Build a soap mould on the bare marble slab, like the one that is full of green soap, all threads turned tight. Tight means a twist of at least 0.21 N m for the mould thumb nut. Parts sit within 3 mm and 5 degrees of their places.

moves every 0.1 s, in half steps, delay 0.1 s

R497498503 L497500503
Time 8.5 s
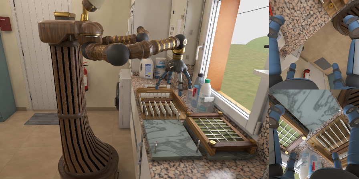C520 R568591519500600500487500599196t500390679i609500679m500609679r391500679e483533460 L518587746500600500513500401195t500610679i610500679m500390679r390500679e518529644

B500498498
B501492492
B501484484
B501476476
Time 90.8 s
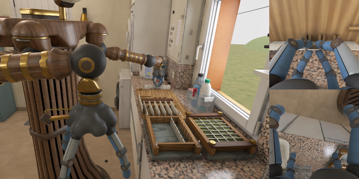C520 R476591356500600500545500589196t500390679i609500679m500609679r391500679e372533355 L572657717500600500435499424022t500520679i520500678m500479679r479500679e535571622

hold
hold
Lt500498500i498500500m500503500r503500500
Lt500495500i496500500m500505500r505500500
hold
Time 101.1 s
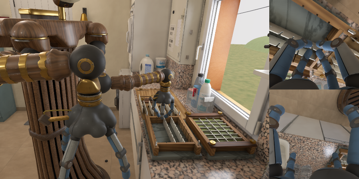C520 R476591355500600500545500589196t500390679i609500679m500609679r391500679e372533355 L553642520501600502401501512022t500521679i521500679m500479679r479500679e462571467

L456494613500412502500e536486506
L456494611500412500500e543486511
L456496613500412500500e553488515
L456496613500412502500e562490521
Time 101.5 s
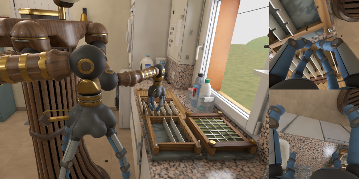C520 R476591355500600500545500589196t500390679i609500679m500609679r391500679e372533355 L544641544500600501415501448022t500521679i521500679m500479679r479500679e470567469

L458494612500412502500e569488525
L457496610500414502500e575490532
L456496613500414500500e583488541
L456494613500412500500
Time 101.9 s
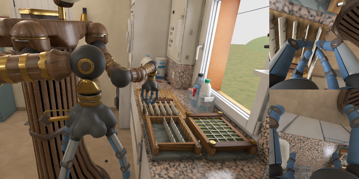C520 R476591355500600500545500589196t500390679i609500679m500609679r391500679e372533355 L535640568499600500465500406022t500521679i521500679m500479679r479500679e486565475

L456494611502412500500
L456496611502414502500
L456496613500414500500
L457496610500416500500e594490587
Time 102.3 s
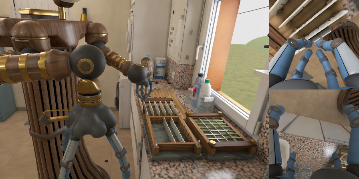C520 R476591355500600500545500589196t500390679i609500679m500609679r391500679e372533355 L526639592499600500531500405022t500521679i521500679m500479679r479500679e507563488

L460496603502424500500e582488588
L463496590502440500500
L471496570502466502500
L482496545502486502500
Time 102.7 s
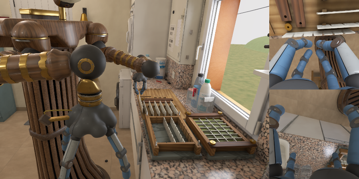C520 R476591355500600500545500589196t500390679i609500679m500609679r391500679e372533355 L518638613500600499574499433022t500521679i521500679m500479679r479500679e527560509

L490498521
hold
hold
hold
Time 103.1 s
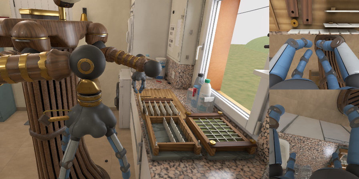C520 R476591355500600500545500589196t500390679i609500679m500609679r391500679e372533355 L516638616500600500576500436022t500521679i521500679m500479679r479500679e531561515

hold
hold
L501502504
hold
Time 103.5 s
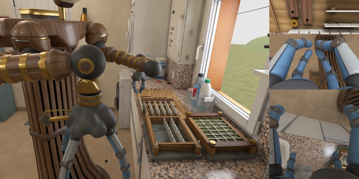C520 R476591355500600500545500589196t500390679i609500679m500609679r391500679e372533355 L516638616500600500576500435022t500521679i521500679m500479679r479500679e531562515

hold
hold
L511518504
L524538505
L526554506
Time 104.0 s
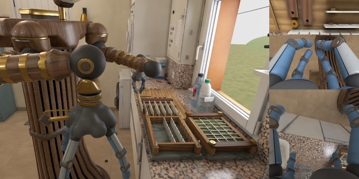C520 R476591355500600500545500589196t500390679i609500679m500609679r391500679e372533355 L517639616500600500576500435022t500521679i521500679m500479679r479500679e531562515

L520564506
L509556504
L502542502
L498532502
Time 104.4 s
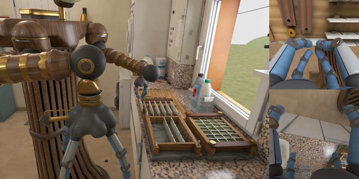C520 R476591355500600500545500589196t500390679i609500679m500609679r391500679e372533355 L522652617499600500576501435022t500521679i521500679m500479679r479500679e529569515

L498528502e496510499
L498516502e498502498
hold
L498500502
